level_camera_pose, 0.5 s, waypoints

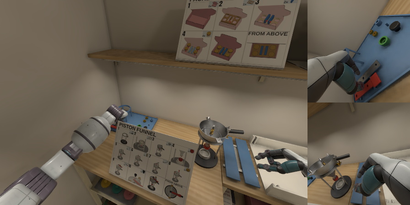R 492 521 329, -68 65 34, 46 0 89, 10, tips 21 37 153, 23 80 154, 8 54 93. L -276 642 740, -43 88 19, -34 3 -94, 14, tips 21 -34 153, 23 -82 155, 9 -55 93. Base. Camera 695, 0 52 85, 100 0 0
R623630332432565534546500589010t500500500i500500500m500500500 L431661435457588519466503406014t500500500i500500500m500500500 B500500500

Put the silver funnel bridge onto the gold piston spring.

L431661437457588521466505406014
